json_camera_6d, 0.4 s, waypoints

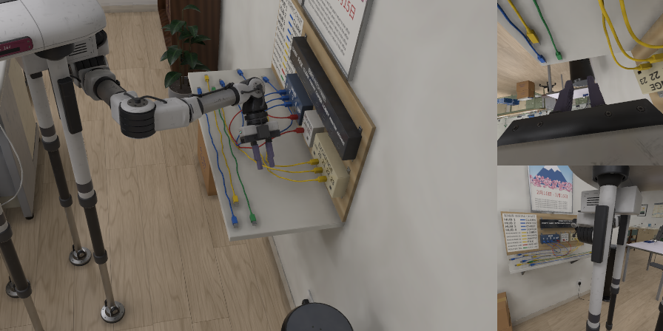R 50 -3 1531, 20 98 3, 94 -20 30, 27. Base. Camera 1988, 8 -72 -69
{"arm": {"position": [0.050, -0.003, 1.531], "rotation": [-0.295, 0.029, 0.955, 0.935, -0.195, 0.295], "gripper": 0.027}, "base": [0.000, 0.000, 0.000]}

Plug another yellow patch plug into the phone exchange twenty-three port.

{"arm": {"position": [-0.011, 0.012, 1.544], "rotation": [-0.189, 0.016, 0.982, 0.978, -0.085, 0.190], "gripper": 0.027}, "base": [0.000, 0.000, 0.000]}
